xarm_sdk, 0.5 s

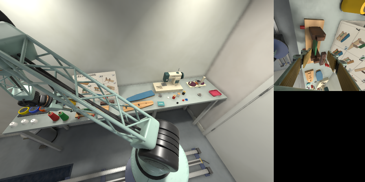R 771 55 131, -10 -59 -80, 69 -61 37, 66. Base. Camera 30 146 850, 44 -56 -70, -79 -61 0
arm.set_servo_cartesian([770.9, 54.9, 131.1, 154.9, 28.2, 36.0])
arm.set_gripper_position(318)
base.move(0.0, 0.0, 0.0)

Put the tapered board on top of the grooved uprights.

arm.set_servo_cartesian([726.0, 14.5, 146.8, 157.1, 33.1, 59.0])
arm.set_gripper_position(492)
base.move(0.0, -0.1, 0.0)
